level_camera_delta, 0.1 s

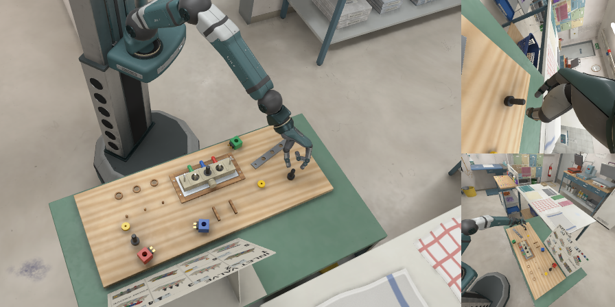R 314 1164 712, -2 84 -54, 99 -4 -11, 17, tips 15 24 124, 15 69 126, 7 44 74. Base. Camera 1264, 7 84 54, 100 -8 0

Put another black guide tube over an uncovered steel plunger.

R500516501500500500499t500500500i500500500m500500500 B500500500
